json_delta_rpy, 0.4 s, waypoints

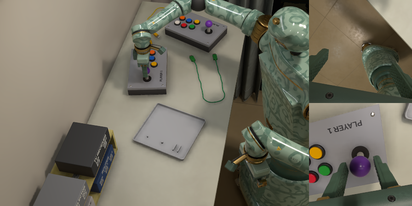R 576 -394 106, 0 0 -100, 31 95 0, 46. L 409 338 269, 0 0 -100, 0 -100 0, 110. Base. Camera 786 951 1426, -11 -65 -75, -96 26 -8

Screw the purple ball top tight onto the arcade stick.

{"right": {"position": {"x": -0.1, "y": 0.7, "z": -0.3}, "rotation": {"roll": -0.1, "pitch": -0.3, "yaw": 51.1}}, "left": {"position": {"x": -0.3, "y": 0.2, "z": 0.2}}, "base": {"forward": 0.1, "left": -0.1, "turn_left": 0.0}}
